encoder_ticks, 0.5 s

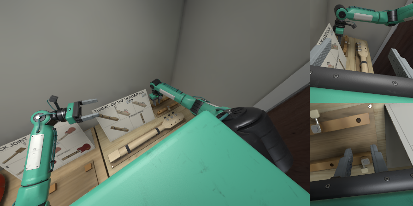R joints 31 35 -33 73 46 -94 17, 595 -393 960, -12 0 -99, 4 100 0, 35. L joints 30 20 -24 93 -74 78 -57, 568 34 1255, -15 -98 -14, -98 13 14, 110. Torso joints 919. Base. Camera 118 -44 1704, 51 -35 -78, -56 -83 0
2401,2449,1676,2874,2571,982,2237,35,2391,2274,1778,3107,1212,2935,1402,110,919,0,0,2048

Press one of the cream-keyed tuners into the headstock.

2462,2386,1657,2712,2531,1079,2172,35,2390,2275,1778,3109,1212,2935,1402,110,919,0,0,2048
